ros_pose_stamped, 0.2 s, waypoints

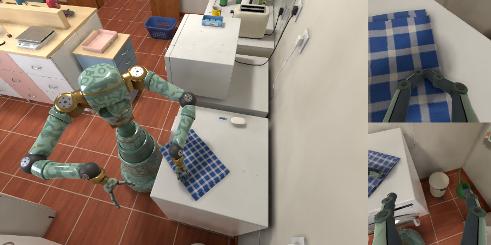R 485 -115 1002, 68 40 -62, 50 -86 0, 83, tips 0 -50 96, 0 49 97. L 519 139 864, 56 -9 -82, -15 -99 0, 0, tips 0 0 92, 0 -2 96. Camera 770 20 1784, -49 26 -83, 51 86 -3
right_pose: {position: {x: 0.4848, y: -0.1148, z: 1.0022}, orientation: {x: -0.868, y: -0.233, z: -0.423, w: 0.116}}
right_gripper: {position: 0.0832}
right_thumb: {thumb_x: 0.0000, thumb_y: -0.0495, thumb_z: 0.0964}
right_index: {index_x: 0.0000, index_y: 0.0490, index_z: 0.0968}
left_pose: {position: {x: 0.5193, y: 0.1386, z: 0.8642}, orientation: {x: 0.952, y: -0.071, z: 0.297, w: 0.022}}
left_gripper: {position: 0.0000}
left_thumb: {thumb_x: 0.0000, thumb_y: 0.0003, thumb_z: 0.0920}
left_index: {index_x: 0.0000, index_y: -0.0017, index_z: 0.0959}

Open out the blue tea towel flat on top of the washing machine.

right_pose: {position: {x: 0.4846, y: -0.1147, z: 1.0023}, orientation: {x: -0.868, y: -0.233, z: -0.423, w: 0.116}}
right_index: {index_x: 0.0000, index_y: 0.0490, index_z: 0.0969}
left_pose: {position: {x: 0.5263, y: 0.1421, z: 0.8743}, orientation: {x: 0.952, y: -0.058, z: 0.301, w: 0.020}}
left_thumb: {thumb_x: 0.0000, thumb_y: -0.0257, thumb_z: 0.0659}
left_index: {index_x: 0.0000, index_y: 0.0340, index_z: 0.0398}
